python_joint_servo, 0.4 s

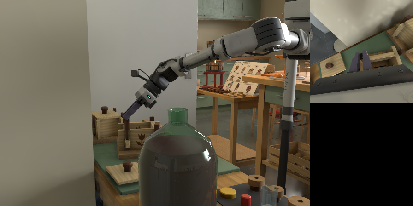R joints -30 98 110 95 128 44 -71, 907 -176 167, 67 -21 -71, -29 -96 0, 9. Torso joints 649. Base. Camera 1323 931 432, -43 -89 -18, -90 43 -1
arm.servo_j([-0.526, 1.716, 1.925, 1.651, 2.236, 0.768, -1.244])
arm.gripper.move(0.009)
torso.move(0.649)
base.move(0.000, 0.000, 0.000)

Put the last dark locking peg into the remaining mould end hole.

arm.servo_j([-0.523, 1.695, 1.933, 1.647, 2.263, 0.767, -1.256])
arm.gripper.move(0.000)
